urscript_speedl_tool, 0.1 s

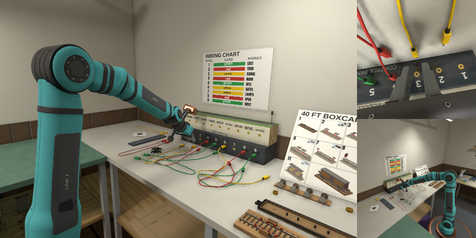R 70 361 1112, 46 71 54, -76 0 64, 21. Camera 417, 0 21 98, 100 0 0

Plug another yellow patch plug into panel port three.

speedl(in_tool([0.030, 0.003, 0.091, 0.00, 0.00, 0.00]), a=5)
rq_move(207)
